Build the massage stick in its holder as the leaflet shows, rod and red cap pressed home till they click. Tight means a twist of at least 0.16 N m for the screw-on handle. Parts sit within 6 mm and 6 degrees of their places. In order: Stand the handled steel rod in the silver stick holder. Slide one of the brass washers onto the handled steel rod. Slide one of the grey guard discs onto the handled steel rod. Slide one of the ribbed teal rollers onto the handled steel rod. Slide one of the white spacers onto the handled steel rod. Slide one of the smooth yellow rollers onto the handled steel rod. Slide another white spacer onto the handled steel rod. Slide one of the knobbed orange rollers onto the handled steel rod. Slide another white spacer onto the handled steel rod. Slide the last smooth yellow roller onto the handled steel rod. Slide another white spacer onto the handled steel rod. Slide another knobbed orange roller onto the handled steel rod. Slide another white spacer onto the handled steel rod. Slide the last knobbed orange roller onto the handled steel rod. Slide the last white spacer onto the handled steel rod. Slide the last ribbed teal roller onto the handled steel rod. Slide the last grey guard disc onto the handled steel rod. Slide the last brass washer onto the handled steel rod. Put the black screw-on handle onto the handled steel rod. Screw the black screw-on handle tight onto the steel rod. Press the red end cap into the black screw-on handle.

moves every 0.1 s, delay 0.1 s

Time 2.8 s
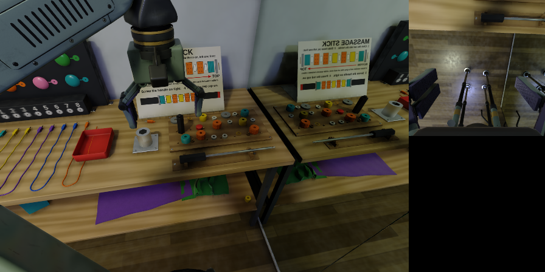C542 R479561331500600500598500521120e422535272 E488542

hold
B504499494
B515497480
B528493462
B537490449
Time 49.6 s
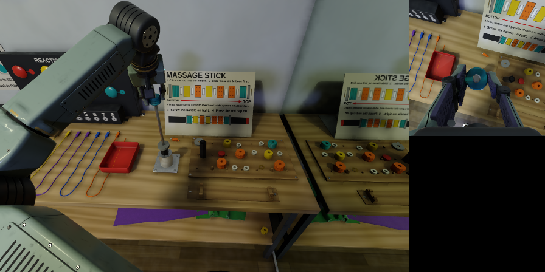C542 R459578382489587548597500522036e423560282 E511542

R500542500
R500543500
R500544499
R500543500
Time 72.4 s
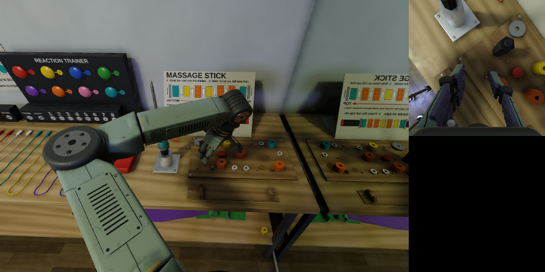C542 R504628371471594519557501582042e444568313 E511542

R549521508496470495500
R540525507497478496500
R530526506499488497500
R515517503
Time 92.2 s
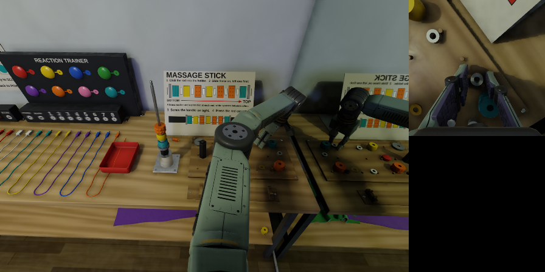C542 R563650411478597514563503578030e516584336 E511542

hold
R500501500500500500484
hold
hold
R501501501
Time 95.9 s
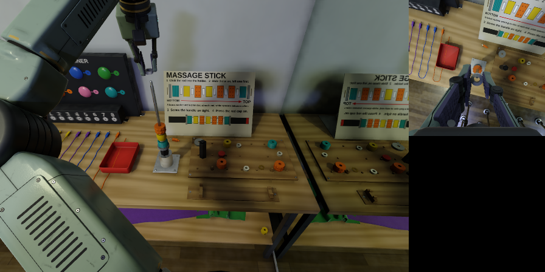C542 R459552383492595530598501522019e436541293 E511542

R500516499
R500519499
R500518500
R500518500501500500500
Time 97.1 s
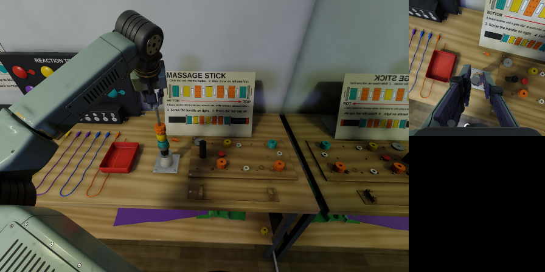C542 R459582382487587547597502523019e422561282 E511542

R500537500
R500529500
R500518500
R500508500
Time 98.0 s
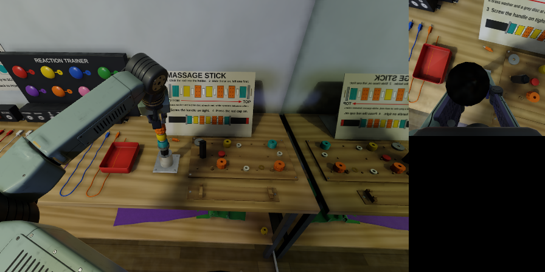C542 R459599382488587547597502522019e420570280 E511542

hold
hold
hold
hold
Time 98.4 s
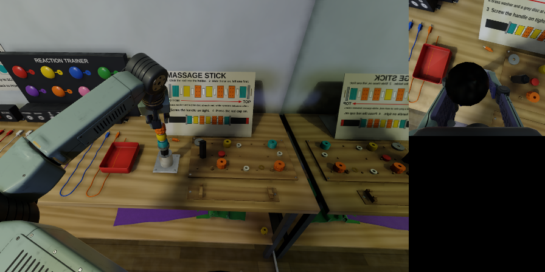C542 R459599382488587547597502522040e420570280 E511542

R502498491e497503494
R506495474e494502485
R513496463e493501481
R521500463
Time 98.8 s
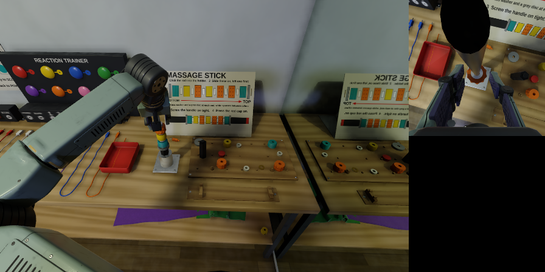C542 R461598377488587547597502522044e419571277 E511542

R532510478
R544520497
R551525515
R552525526
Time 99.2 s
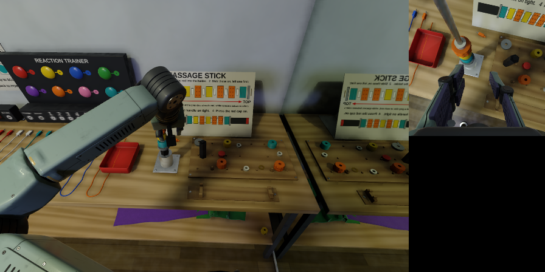C542 R474602368488587548597502523044e419571278 E511542

R550521532e529503552
R549518537501499499500e533505551
R548517540e536507548
R548517542
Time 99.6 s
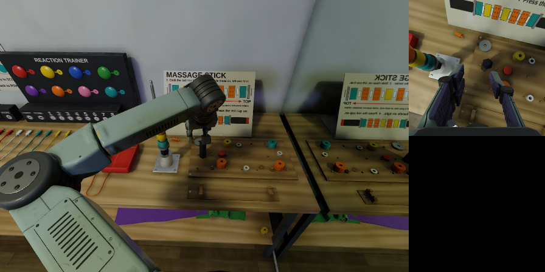C542 R495611381487587547597501523044e431571299 E511542

R547518540
R547518540
R542524536501500499500
R531533527
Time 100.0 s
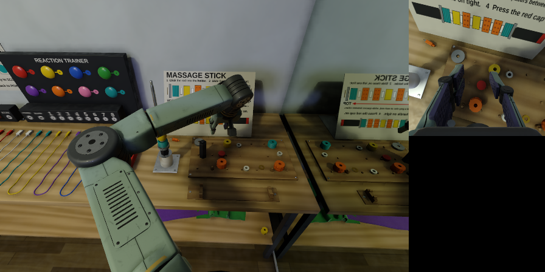C542 R516619399487587547597501524044e450574319 E511542

R519541517
R508543507e506525503
R501534502e501523500
R499517500e499512499
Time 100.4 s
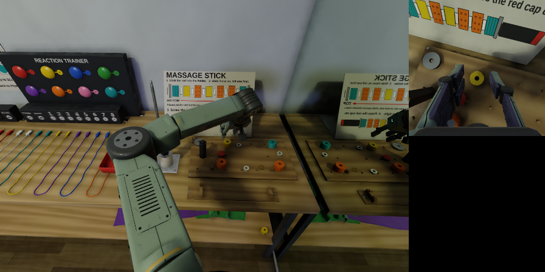C542 R525636407488587547597501524044e459582325 E511542

Re498501499
R500499500
hold
R500504500
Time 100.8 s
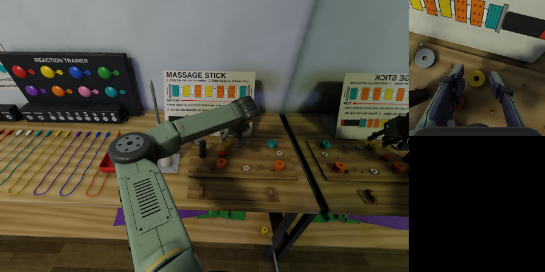C542 R525639407488587548597500524044e459584325 E511542

R500511500
R500516500
R500516500
R500513500
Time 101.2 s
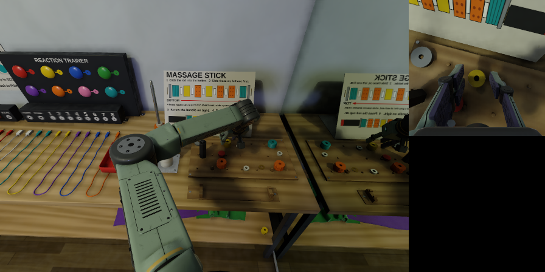C542 R524643407488587548597500524044e459585325 E511542

R500509500
R500506500
hold
hold
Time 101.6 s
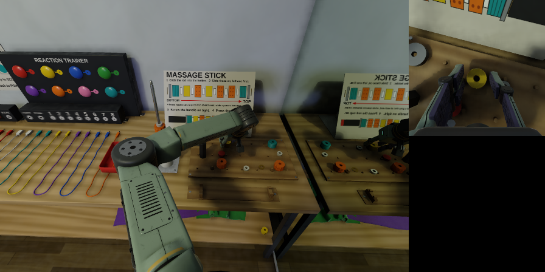C542 R524648407488587548597500524044e459587325 E511542

hold
R500500500500500500484
hold
hold
hold
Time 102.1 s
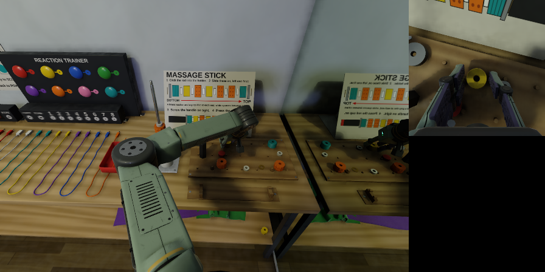C542 R524648407488587548597500524039e459588325 E511542

hold
hold
hold
R500500500500500500504
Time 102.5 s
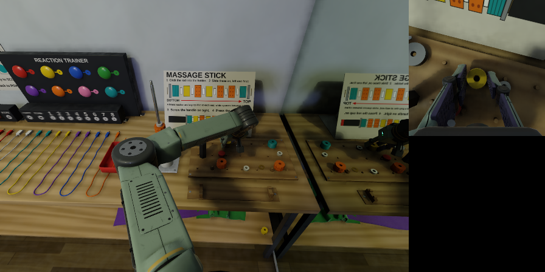C542 R524648407488587548597500524035e459588325 E511542

R499490500
R497473499e495489498
R491456497e491482496
R481448493
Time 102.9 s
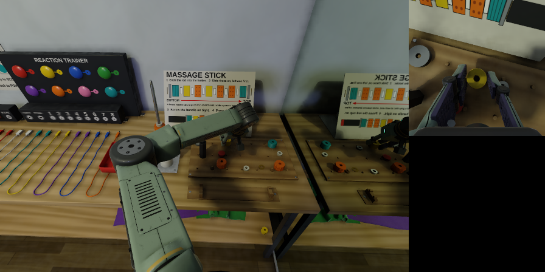C542 R524643407488587548597500524035e458585324 E511542

R473444490
R467445488499500500500
R466446488
R465446487e477478479
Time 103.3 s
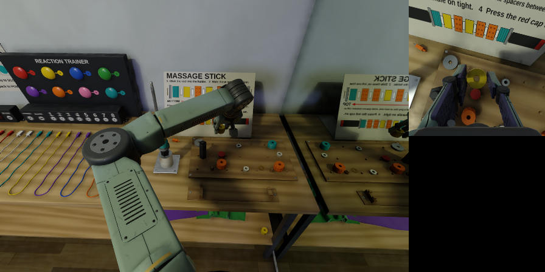C542 R514621403489587548597500524035e449575319 E511542

R465447487
R464446487
R465446488500501500500
R465446487
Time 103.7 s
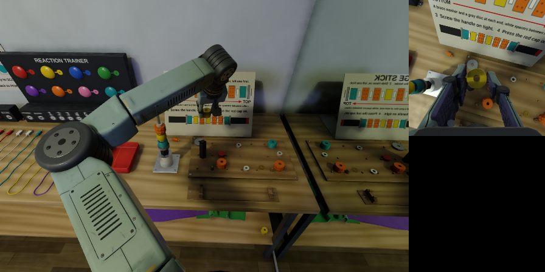C542 R499597397489587548597500523035e440564309 E511542

R465446487
R464446487e491480481
R464446488e493481482
R465449488e495480483
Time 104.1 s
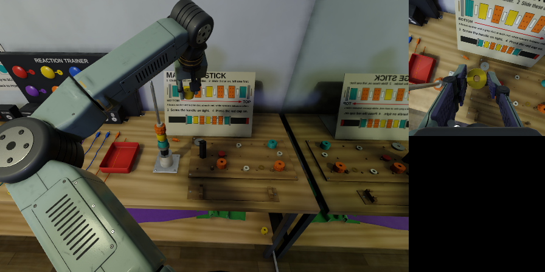C542 R484573391489587548597500522035e435555299 E511542

R465457487e495483483
R463467486
R465480487
R469489489
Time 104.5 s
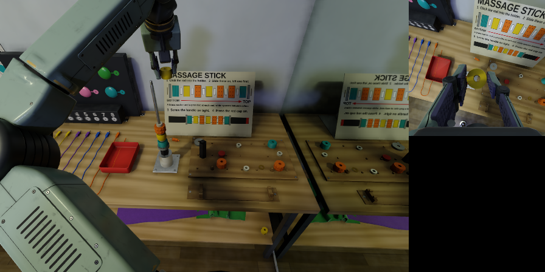C542 R469555385489587548597500522035e432548292 E511542

R479496493
R491499497
hold
hold
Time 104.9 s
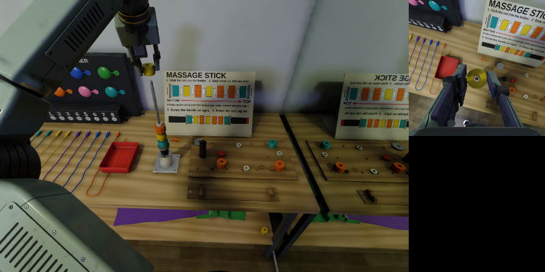C542 R459552382489587548597500522035e429548287 E511542

R501509500
R500517501
R500519501
R500518500
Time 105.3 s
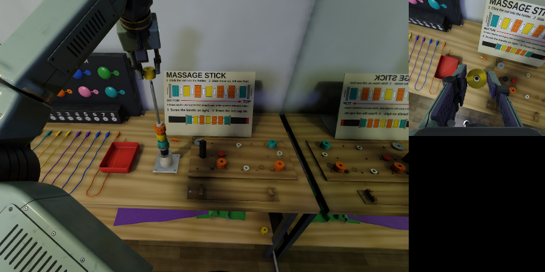C542 R459555382489587548597500523035e428549286 E511542

R500522500
R500528500
R500534500
R500536500
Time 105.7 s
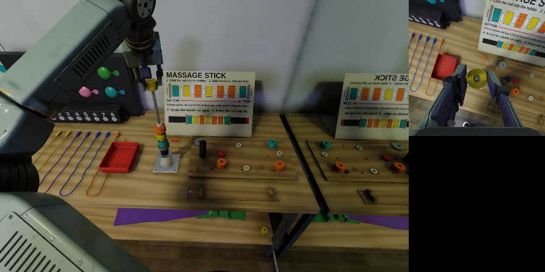C542 R459565382489587548597500523035e425555285 E511542

R500538500e493525498
R500540500e493526497
R500541500
R500539499
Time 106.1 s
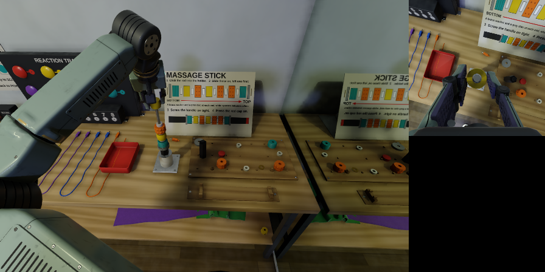C542 R459582382489587548597500523035e422565283 E511542

R500532500
R500521500
R500510500
R500504500
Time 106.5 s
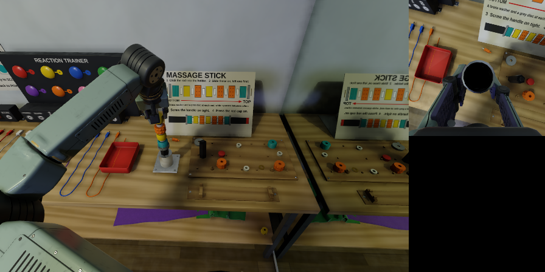C542 R459595382489587548597500523035e420572281 E511542

hold
hold
R500499500500501500510
R500499500500501500507
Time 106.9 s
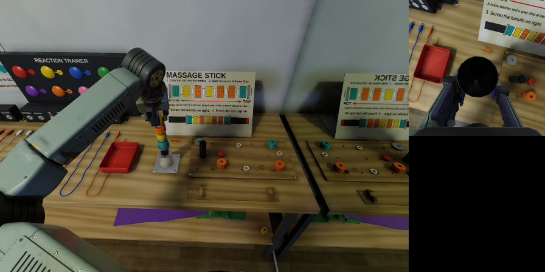C542 R459596382489587548597500523035e420573281 E511542

hold
hold
R501500497
R504498481
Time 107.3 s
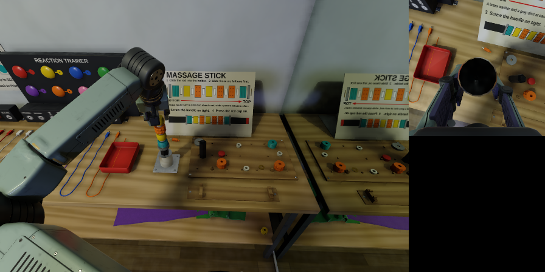C542 R459596382489587548598500522042e420573281 E511542

R509495464
R515496455e492501477
R523500457499499500500e495501485
R537511475496499500500
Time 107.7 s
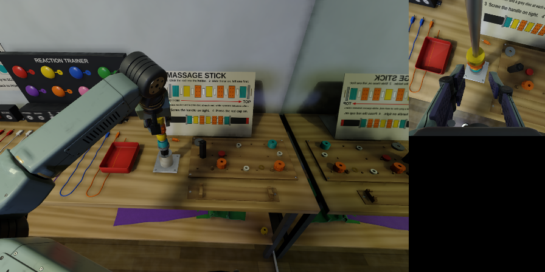C542 R463595370489587548598500522042e417573273 E511542

R549520497495500499500
R555525512494500499500
R557525520494500500500
R554522528495500500500e534499557
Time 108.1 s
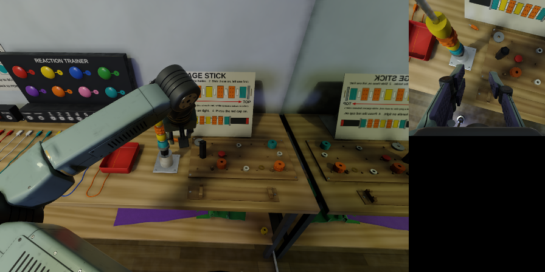C542 R482602365489590543597501523042e422572284 E511542

R553521536495500499500e540504557
R550519540495499499500
R550518542495500499500
R549517541495500499500
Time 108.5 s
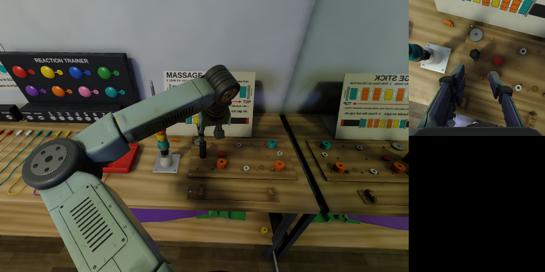C542 R505611380489593535597502523042e438571308 E511542

R550517542496500499500
R550518542496500499500
R545520539496500499500
R536530531497500499500
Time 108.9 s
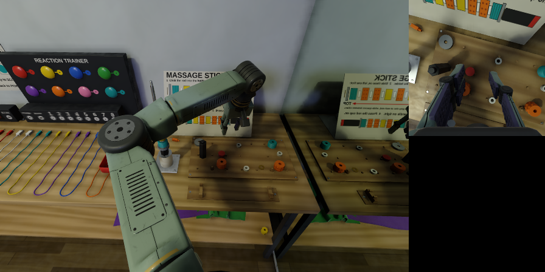C542 R526619398490596527597503524042e462572326 E511542

R525541522499500500500e532523513
R512546512
R503543504
R499529501
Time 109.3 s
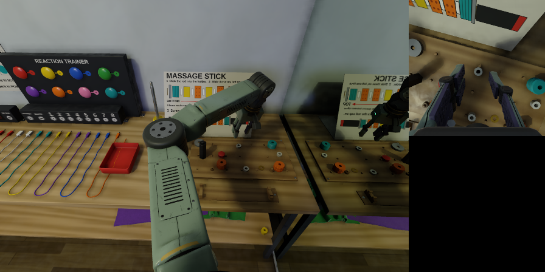C542 R537635408490597523597504524042e477580333 E511542

hold
hold
hold
R499508500500500500488
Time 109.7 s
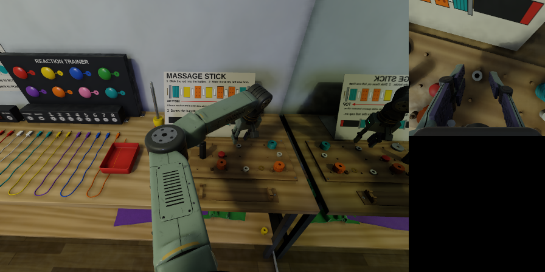C542 R537642408490597524597504524042e477584332 E511542

R500515500
R500517500
R500514500
R500511500
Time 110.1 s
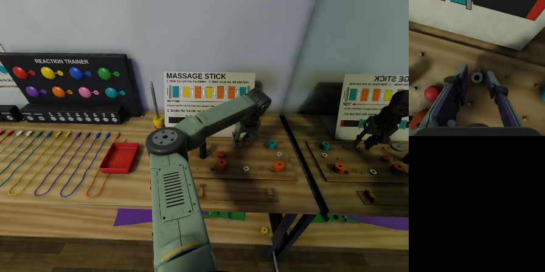C542 R537647408490597524597504524030e477586332 E511542

R500508500
R500505500
hold
hold
